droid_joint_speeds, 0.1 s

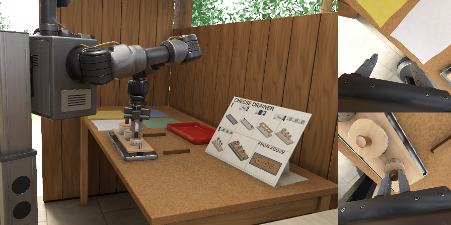R joints 103 16 -114 129 -67 -3 -17, 384 -131 91, 0 0 -100, 60 -80 0, 17. L joints 120 43 -134 74 -73 27 -61, 577 480 202, 0 0 -100, 3 -100 0, 80. Torso joints 714. Base. Camera -558 -1068 458, 76 62 -19, 64 -77 6

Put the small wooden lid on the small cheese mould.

[-0.01, 0.00, -0.01, -0.02, 0.00, -0.01, -0.01, 0.90, 0.00, -0.01, 0.00, -0.01, 0.00, 0.01, 0.00, 0.27, -0.001, 0.000, 0.000, 0.00]
